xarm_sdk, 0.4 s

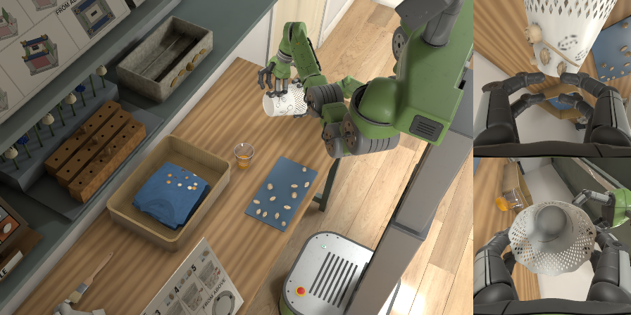R 437 -246 161, 57 81 14, 14 -26 95, 112, tips 18 -65 147, 18 64 147, -18 64 147, -18 -62 147. L 515 -155 236, 18 28 -94, -85 52 -1, 20, tips 19 18 130, 18 -18 131, -18 -18 130, -18 18 131. Base. Camera -22 1138 1606, 28 -55 -78, -87 -49 3
right.set_servo_cartesian([436.9, -246.2, 161.5, 81.7, -15.2, 146.9])
right.set_gripper_position(756)
right.move_thumb(18.5, -64.5, 147.0)
right.move_index(18.4, 63.6, 147.0)
right.move_middle(-18.4, 63.5, 146.9)
right.move_ring(-18.4, -62.4, 147.1)
left.set_servo_cartesian([515.1, -154.8, 235.7, -179.6, 19.2, -121.5])
left.set_gripper_position(135)
left.move_thumb(19.0, 18.1, 130.4)
left.move_index(18.4, -18.0, 130.7)
left.move_middle(-18.4, -17.8, 130.4)
left.move_ring(-18.4, 18.1, 130.6)
base.move(0.0, 0.0, 0.0)

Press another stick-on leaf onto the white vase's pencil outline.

right.set_servo_cartesian([436.9, -246.2, 161.8, 81.5, -15.2, 147.0])
right.set_gripper_position(654)
right.move_thumb(17.9, -34.5, 150.0)
right.move_index(20.4, 24.5, 148.0)
right.move_middle(-16.4, 23.5, 147.9)
right.move_ring(-16.4, -24.5, 148.0)
left.set_servo_cartesian([515.5, -155.6, 229.7, -179.7, 19.2, -121.5])
left.set_gripper_position(138)
left.move_thumb(19.0, 18.1, 130.3)
left.move_index(18.4, -18.4, 130.4)
left.move_middle(-18.4, -17.9, 130.3)
left.move_ring(-18.4, 18.2, 130.5)
